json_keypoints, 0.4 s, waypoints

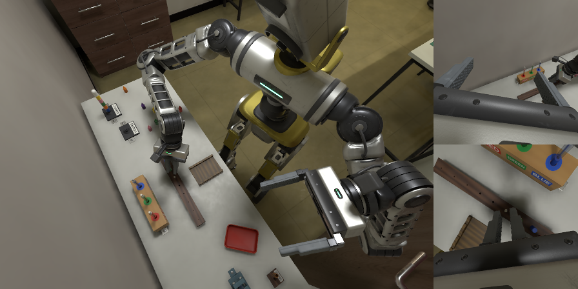R 410 -141 891, 36 20 -91, 50 -87 1, 16. L 383 189 1245, 77 -56 -31, -64 -71 -30, 110. Base. Camera 499 133 1634, -34 -27 -90, -67 74 3
{"right": {"points": [366.5, -164.3, 1000.6, 400.9, -125.0, 891.0, 418.8, -156.2, 891.4]}, "left": {"points": [290.7, 255.7, 1281.8, 341.7, 142.5, 1225.1, 424.4, 234.9, 1264.1]}, "base": [0.0, 0.0, 0.000]}

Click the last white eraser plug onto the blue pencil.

{"right": {"points": [340.7, -174.1, 979.1, 387.5, -128.5, 876.8, 404.4, -160.2, 876.8]}, "left": {"points": [290.8, 255.7, 1281.4, 341.9, 142.6, 1224.6, 424.5, 235.1, 1263.6]}}
